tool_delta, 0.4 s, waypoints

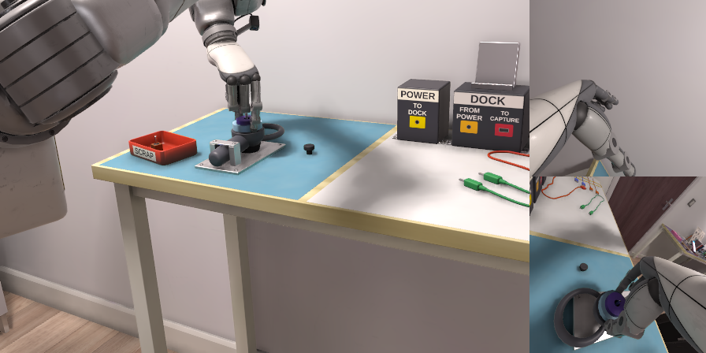R -54 320 1136, 1 100 0, 38 0 -92, 33, tips 13 16 134, 17 81 135, 7 48 68, -11 47 61. L -458 78 1394, 99 -4 10, 9 -17 -98, 104, tips 9 10 133, 25 -112 135, 6 -113 135, -11 -113 131. Base. Camera 1185, -2 36 93, 100 7 0

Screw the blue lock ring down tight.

R498498500499500603485t501515498i501483497m500500500r500500500 L500500500500500500500 B500501500
